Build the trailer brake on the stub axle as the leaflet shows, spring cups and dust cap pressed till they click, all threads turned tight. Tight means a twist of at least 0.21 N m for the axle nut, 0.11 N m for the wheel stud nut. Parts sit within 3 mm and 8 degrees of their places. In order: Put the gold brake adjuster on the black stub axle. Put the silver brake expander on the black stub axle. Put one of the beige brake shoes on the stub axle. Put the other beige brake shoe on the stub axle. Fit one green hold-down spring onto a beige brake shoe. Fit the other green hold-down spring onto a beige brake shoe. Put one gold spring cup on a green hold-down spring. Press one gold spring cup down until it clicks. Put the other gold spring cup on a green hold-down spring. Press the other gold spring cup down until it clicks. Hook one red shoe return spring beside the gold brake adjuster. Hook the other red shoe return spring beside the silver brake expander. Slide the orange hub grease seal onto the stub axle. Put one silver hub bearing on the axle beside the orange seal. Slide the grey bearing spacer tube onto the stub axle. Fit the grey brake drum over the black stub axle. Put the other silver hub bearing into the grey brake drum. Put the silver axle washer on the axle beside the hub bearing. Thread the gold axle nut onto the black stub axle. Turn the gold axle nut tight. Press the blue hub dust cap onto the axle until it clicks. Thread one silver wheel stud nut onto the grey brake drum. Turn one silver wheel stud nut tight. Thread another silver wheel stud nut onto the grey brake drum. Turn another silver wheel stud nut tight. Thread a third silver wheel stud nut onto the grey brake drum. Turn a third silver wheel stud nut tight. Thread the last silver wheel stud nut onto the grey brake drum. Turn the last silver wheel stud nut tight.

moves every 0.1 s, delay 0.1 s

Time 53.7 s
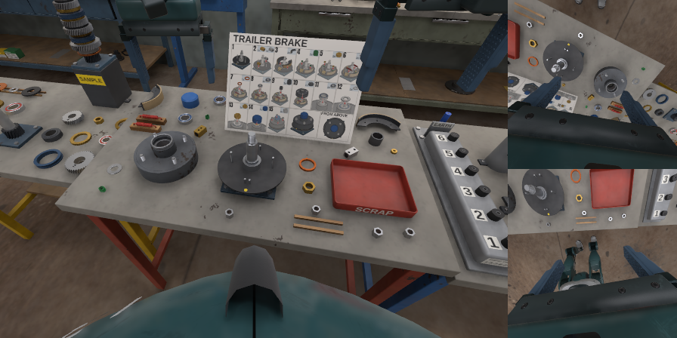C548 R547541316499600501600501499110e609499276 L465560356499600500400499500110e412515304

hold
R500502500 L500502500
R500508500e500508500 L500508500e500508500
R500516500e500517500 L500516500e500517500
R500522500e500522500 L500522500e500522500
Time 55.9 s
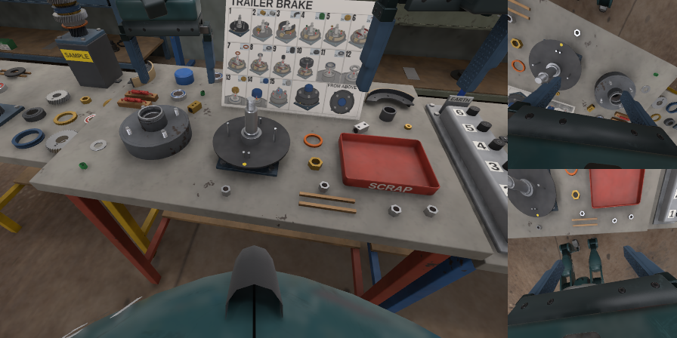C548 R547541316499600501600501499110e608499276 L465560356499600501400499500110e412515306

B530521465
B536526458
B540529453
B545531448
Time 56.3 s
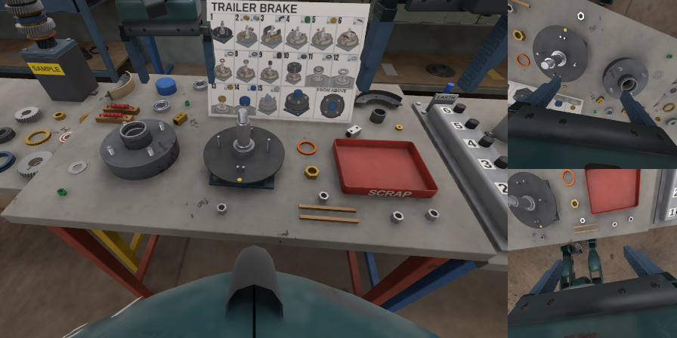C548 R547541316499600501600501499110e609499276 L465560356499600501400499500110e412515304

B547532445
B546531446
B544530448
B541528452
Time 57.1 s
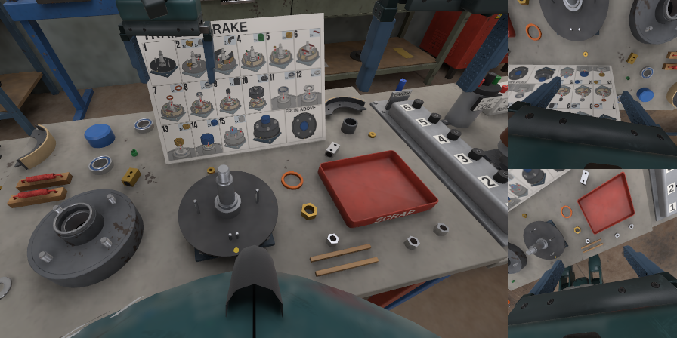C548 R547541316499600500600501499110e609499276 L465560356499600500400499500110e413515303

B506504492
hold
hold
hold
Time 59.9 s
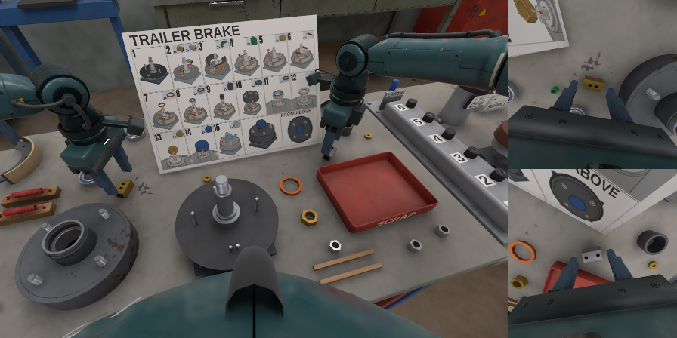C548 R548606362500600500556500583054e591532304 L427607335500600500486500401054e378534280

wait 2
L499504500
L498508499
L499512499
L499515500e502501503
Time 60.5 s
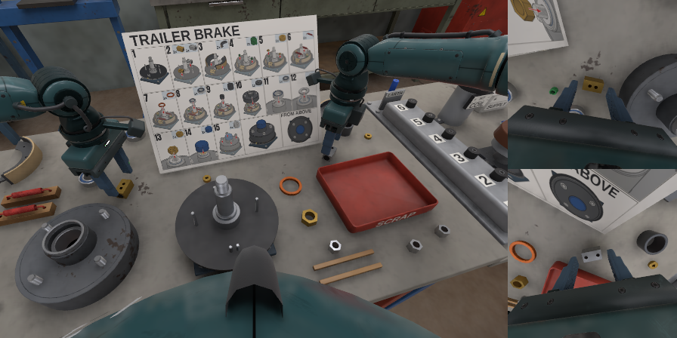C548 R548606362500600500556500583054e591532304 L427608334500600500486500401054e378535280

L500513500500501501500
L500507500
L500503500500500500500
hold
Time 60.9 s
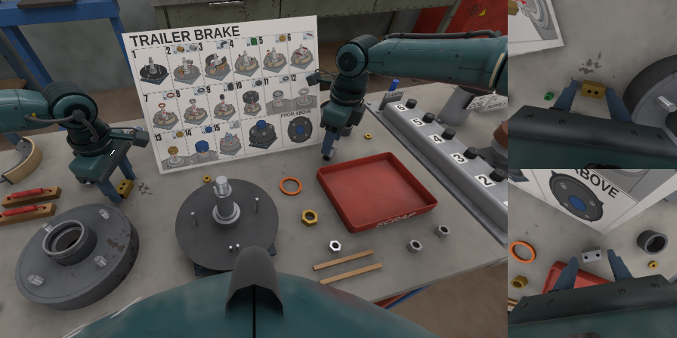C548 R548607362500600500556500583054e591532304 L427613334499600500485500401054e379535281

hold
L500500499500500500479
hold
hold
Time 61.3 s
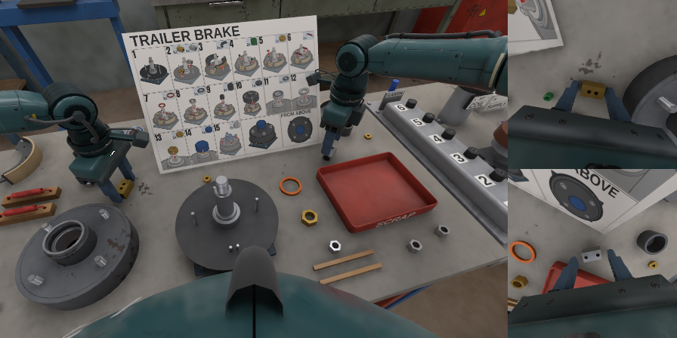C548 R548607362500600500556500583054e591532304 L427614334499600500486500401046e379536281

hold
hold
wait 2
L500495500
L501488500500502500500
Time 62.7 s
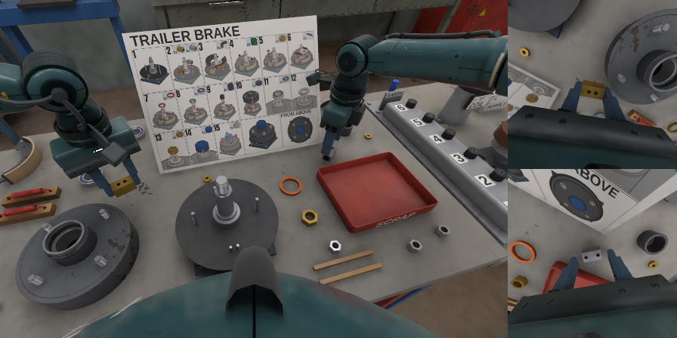C548 R548607362500600500556500583054e591532304 L438597322500600500414500449038e378531279

L537495461500522500500e509493512
L541496459
L545497460
L548497463
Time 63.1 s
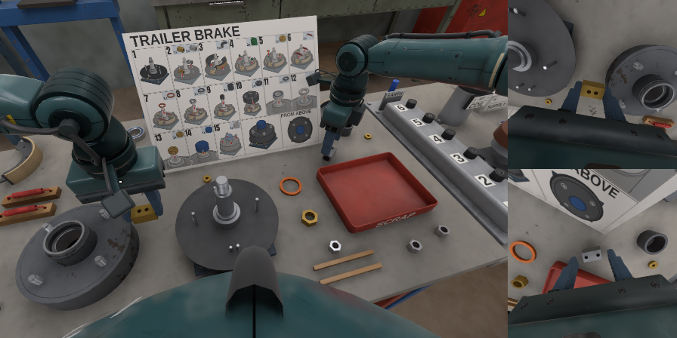C548 R548607362500600500556500583054e591532305 L455595305499600501403500475038e382527284

L549497471
L549498480e550491536
L546498491e549491529
L542499500e544494522
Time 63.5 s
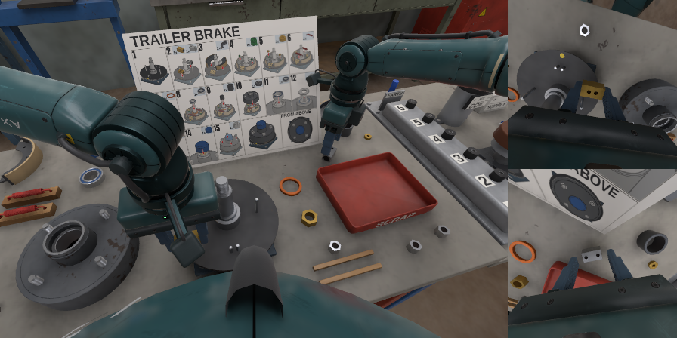C548 R548607362500600500556500583054e591532304 L476594293499600500403499475038e401524300

L533501503499500499500e534499515
L525503503e525503511
L514505502
L506506502
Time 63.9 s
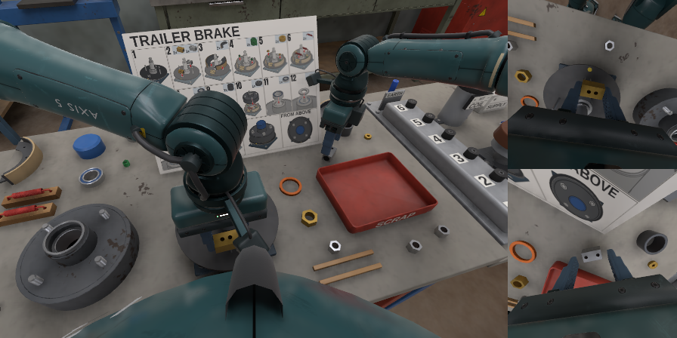C548 R548607362500600500556500583054e591532304 L490595294500600499403500475038e417523308

L501504501
hold
hold
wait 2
R501504499 L502500501
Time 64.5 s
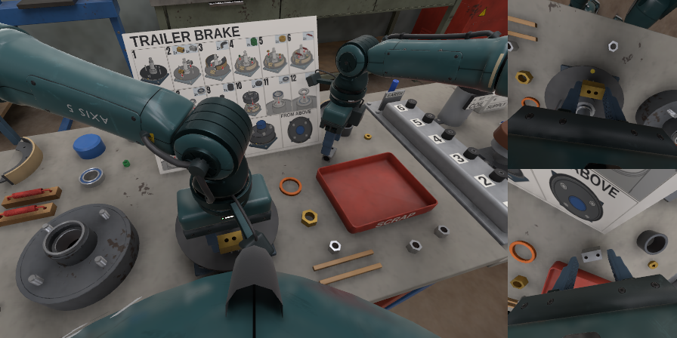C548 R548607362500600500556500583054e591532304 L490596295500600500403500475038e419524309

R501508498 L503500501
R502512498 L503501501
R501514498 L501502501
R500512499 L500504500
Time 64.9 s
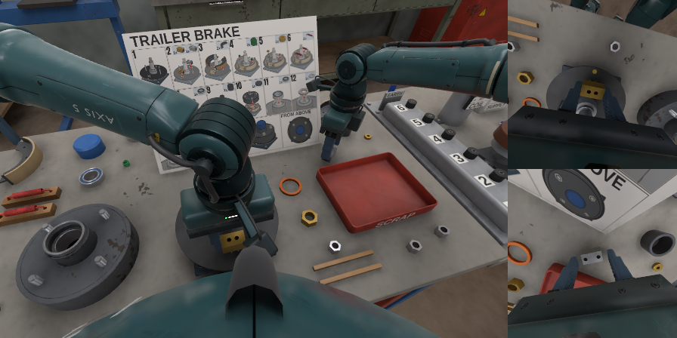C548 R548611361500600500556500583054e591534304 L491597295500600500403500475038e420524309

R500507500 L500506500
R500503500 L500508500
L500510500
L500510500
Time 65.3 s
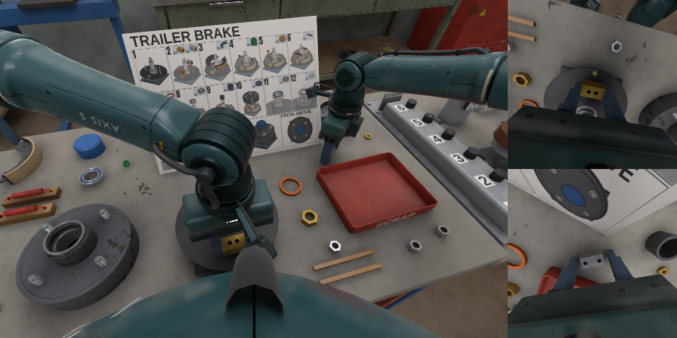C548 R548614361500600500556500583054e591536305 L491600295500600500403500475038e420526309

L500507500
L500503500
hold
hold
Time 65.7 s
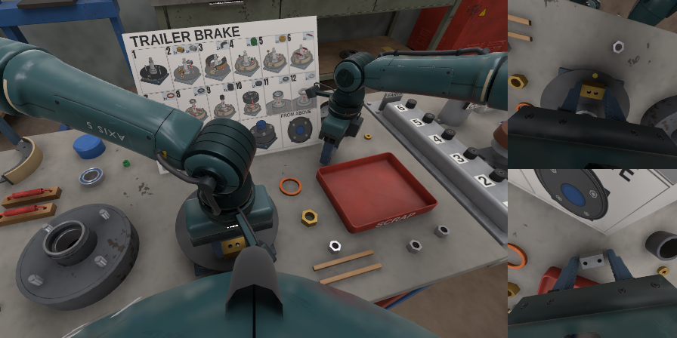C548 R548614361500600500556500583054e591536305 L491602295500600500403500474038e420528310

R500500500500500500479 L500500500500500500512
hold
hold
hold
R500499500 L500499500
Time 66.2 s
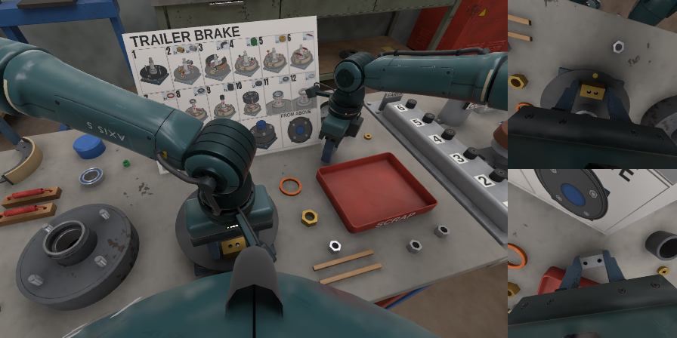C548 R548614361500600500556500583038e591536305 L491602295500600500403500474050e420528310

R500495500 L500495500
R498489499500499500494 L499489500
R491482495500493500500 L493481500
R482477490500484500500 L485476501
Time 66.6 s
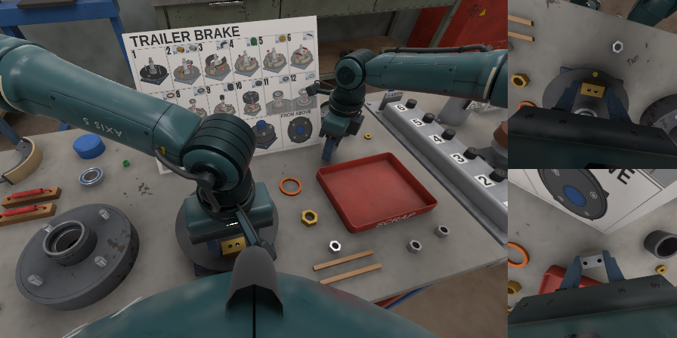C548 R548612361500600500556500583038e592535304 L491600295500600500403500475050e420526309

R471477485500472500500e494486501 L471480502
R463480480500463500500e488486504 L456486503
R461486478500458500500 L446492504
R462489479500457500500 L441498507e441505458
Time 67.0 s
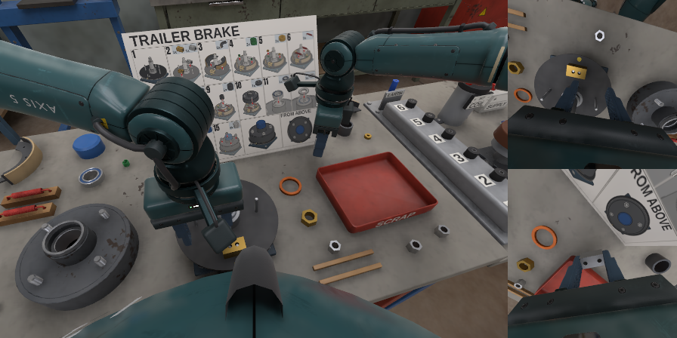C548 R536602355500600500519500598038e589529305 L479591296500600500403500474050e405522302

R464492480499456500500 L440501513e445508452
R465493481499456500500 L441501518e452512450
R466495481500456501500 L443501524e463514454
R467495482500456501500 L445501528e473512460
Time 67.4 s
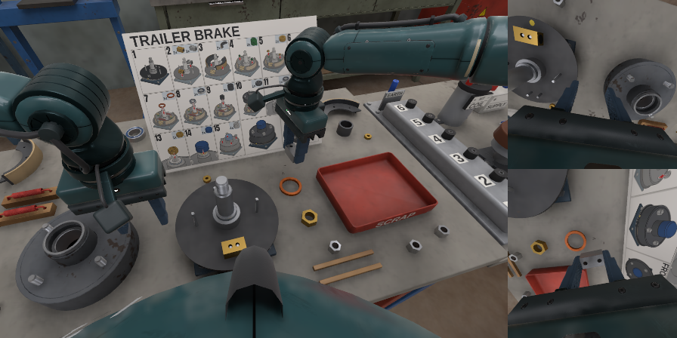C548 R520598346500600500454500589038e582528308 L453591301501600499403501474050e380527282

R466495481500456500500 L447501532e481509468
R464495480500456500500 L447501535501500500500
R464495481500458500500 L449501535
R464495480499460501500e474499504 L450501536500497501500
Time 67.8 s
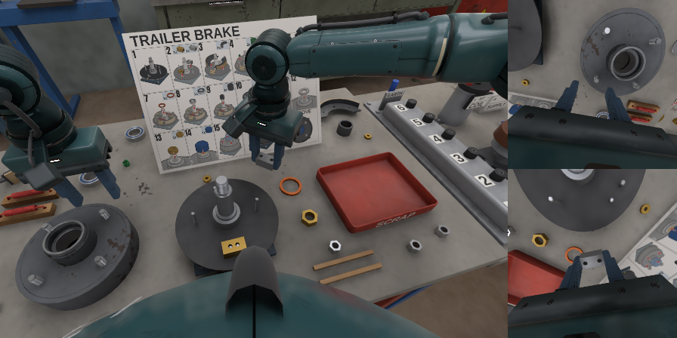C548 R505596337500600500408500540038e573528310 L429591315501600500403501474050e371531267

R465496480499465501500 L455501534500484501500
R468497482500471500500 L460501530500469501500
R474499485500480500500 L467501525500460501500
R479500488500487501500 L472501521500455501500e502496504
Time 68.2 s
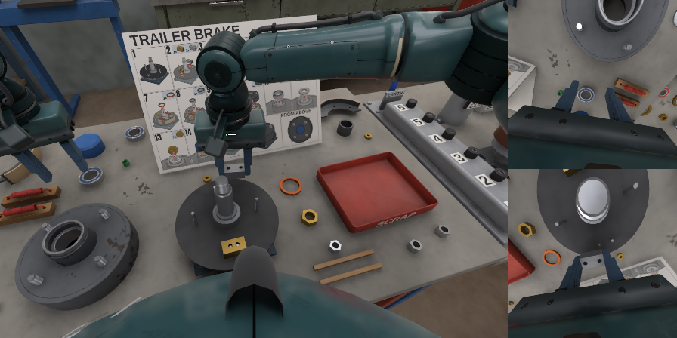C548 R489594329500600500401500487038e561528312 L408591329501600499412500452050e370533265

R488502493500493501500 L476500518501454501500
R495504497500498500500 L478500517501454501500
L479501516500454500500
R500501501 L480500515500455500500
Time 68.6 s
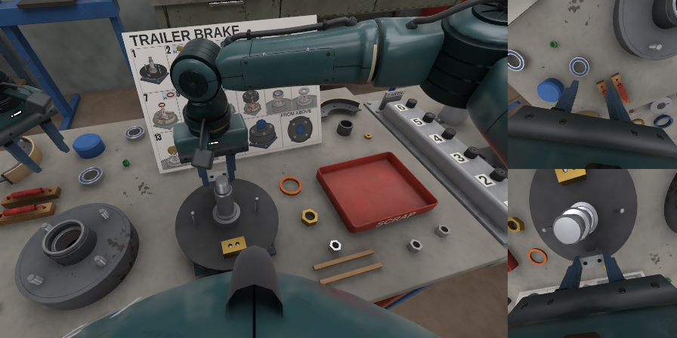C548 R483595325500600500403500474038e556529312 L397592337500600500464500407050e371532267

L480500514500454500500
R500500500 L480501514500454500500e504496508
L480502515500454500500
L480501515500454501500
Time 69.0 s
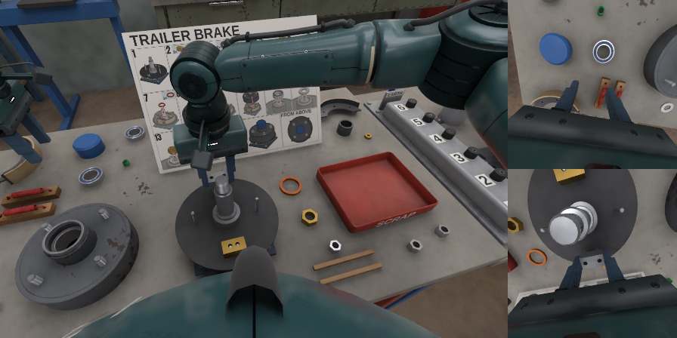C548 R483596326500600500403500475038e556529312 L388592343501600500533500406050e373532270

L480502514500454501500
L479503515500455500500
L478505516500455500500
L478506516500456500500
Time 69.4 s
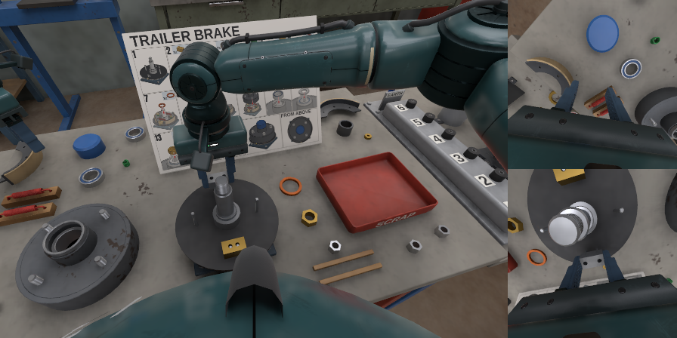C548 R483596326500600500403500475038e555529312 L378593350500600500587500450050e375532275

L478507515500460500500
L480509514500466500500
L484513512500473500500
L489515509500480500500
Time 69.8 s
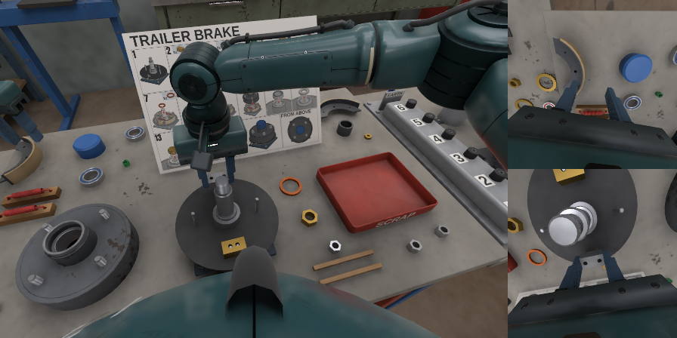C548 R483596326500600500403500475038e556529312 L369596357500600500600500509050e380534283

L494513505500489500500
L498509501
L499505500500500501500
hold
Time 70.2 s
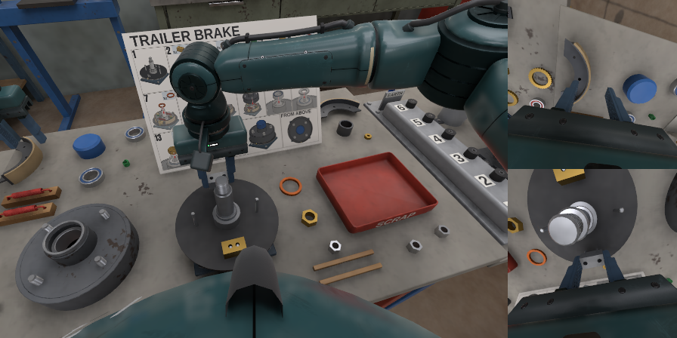C548 R483596326500600500403500475038e556529312 L366602359501600500596499528050e383537287

hold
hold
hold
R501501500 L498501498500500500465
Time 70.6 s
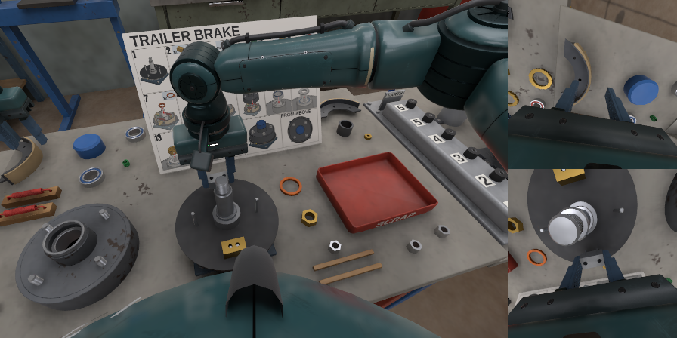C548 R483596326500600500403500475038e556529312 L366602359500600500596500528050e383537287

R502502500501500500500 L496503497
R501504500 L496508497500500501500
R500506501 L497512498
R500509500 L499514499500500501500
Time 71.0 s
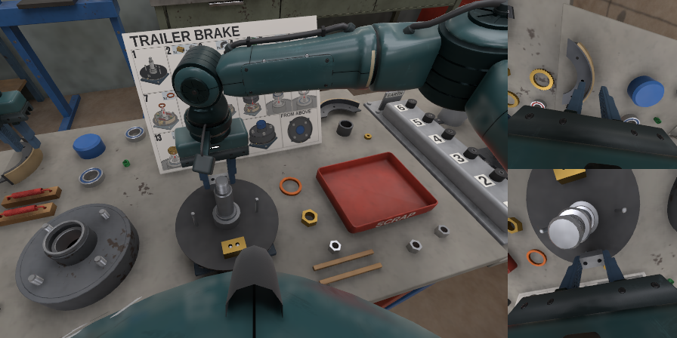C548 R483597326500600501403500475038e556530312 L364605358499600500596501528023e383538286

R500511500 L500513500
R500511500 L500509500
R500508500 L500506501
hold
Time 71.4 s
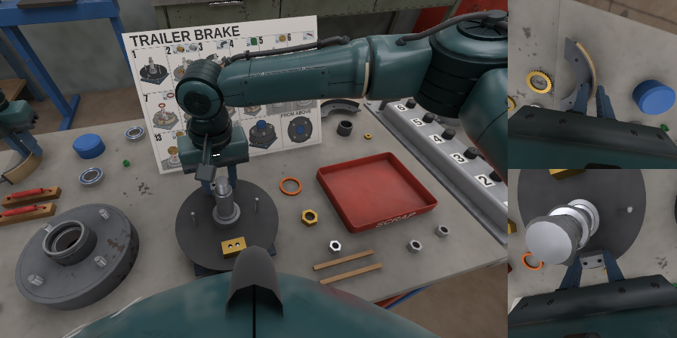C548 R483602326500600501403500475038e556532313 L364610358498600500596502528015e383540286

hold
hold
R500500500500500500512 L500500500500500500485
hold
hold
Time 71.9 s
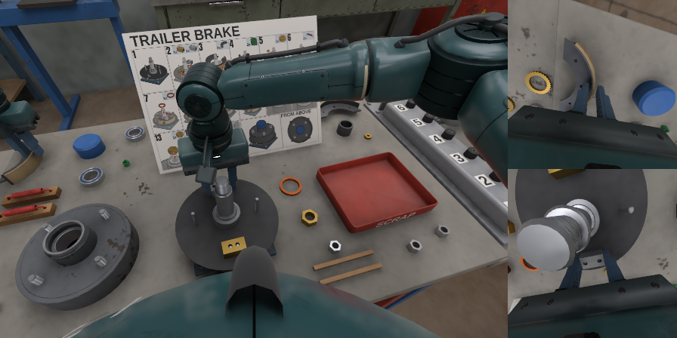C548 R483602326500600501403500475045e556533313 L364610358498600500596502528008e383540287

hold
hold
hold
R500497500e500500500 L500498499e500495500
R500492500e502492499 L501494499
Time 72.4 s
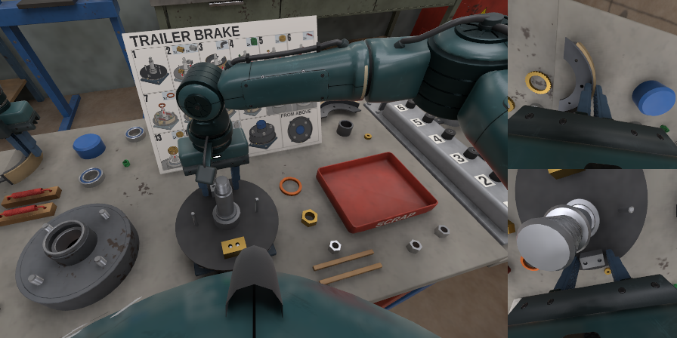C548 R484602326500600501403500475050e556533313 L364610358498600500596502528007e383540287

R504486503500501500500 L505488496500503500500
R510480507500504500500 L513485491500508500500
R520480513500510500500 L523482485500517500500
R533484522500517500500 L533479479500528500500
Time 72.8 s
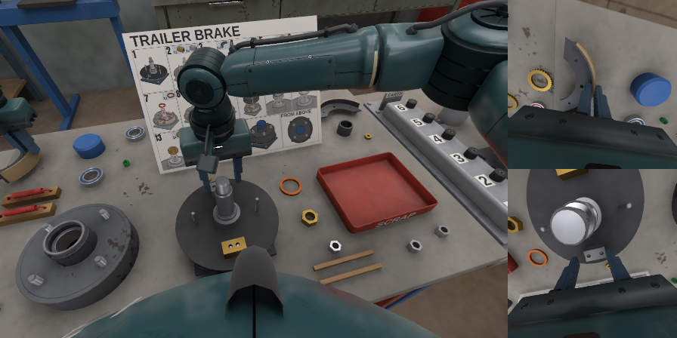C548 R487595328500600501402500479050e560528312 L368605355498600500598502519007e379535281

R543490529500523500500 L538479475500536500500
R548496534500529500500e532496495 L539481475500541500500
R550500536500534500500e530497494 L537483476500544500500
R551502536500537500500e529500493 L536485477500545500500
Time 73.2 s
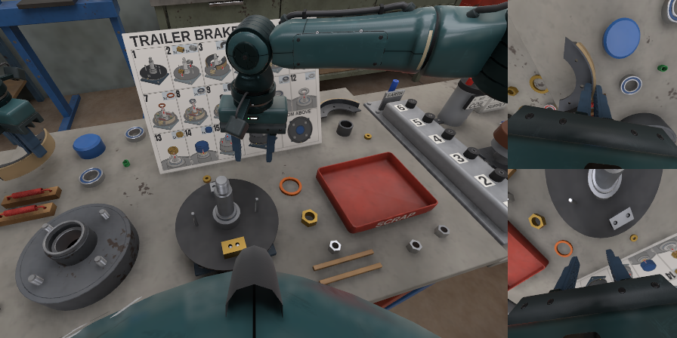C548 R503592339500600501401500511050e571527311 L382598346498600501596502471007e373533272

R551503534500538500500e524502494 L534486478499545500500
R551503535500539499500 L532486479499545500500
R550503535500539499500 L531486479499545499500
R551504535500539500500 L531487480500545499500
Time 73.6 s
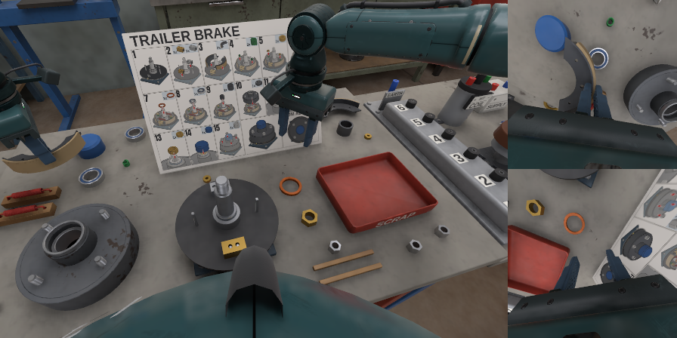C548 R528593357500600500429500570050e584528307 L399591335499600501548501413007e370532265

R551504535500537500500e508504497 L531487480500545500500
R549503534500533500500 L531487480500544500500e501494500
R545502532501528500500 L531487480499544500500e501493501
R540503528500523499500 L531487480499544500500e501494502
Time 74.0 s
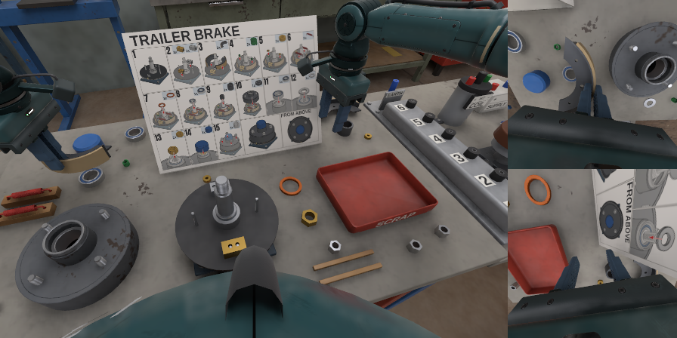C548 R548594370499600500471500596050e586530306 L411586327500600501490501401007e370531264

R533503523500517499500 L532486479500545500500e503494505
R524502518500510500500 L533486479500544500500e504492507
R518501513501506500500 L535486477500543500500
R512501508 L536485477500542500500
